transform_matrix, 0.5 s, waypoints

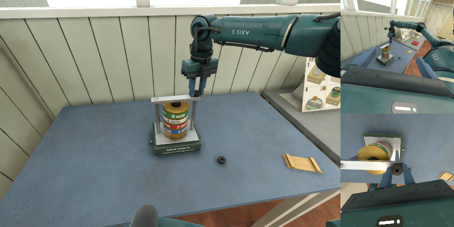R 565 -171 254, -1 0 -100, 27 -96 0, 29. L 239 271 491, 50 -85 -16, -86 -50 -3, 110. Base. Head -8 40. Camera 113 -12 547, 76 -11 -64, -14 -99 0
right matrix: 0.964 0.268 -0.005 0.565 0.268 -0.964 -0.001 -0.171 -0.005 -0.001 -1.000 0.254; gripper: 0.029
left matrix: 0.051 -0.864 0.500 0.239 -0.156 -0.502 -0.851 0.271 0.986 -0.034 -0.160 0.491; gripper: 0.110
base: 0.000 0.000 0.000
head: -0.139 0.700

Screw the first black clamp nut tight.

right matrix: 0.666 -0.746 -0.006 0.566 -0.746 -0.666 -0.007 -0.171 0.002 0.009 -1.000 0.254; gripper: 0.015
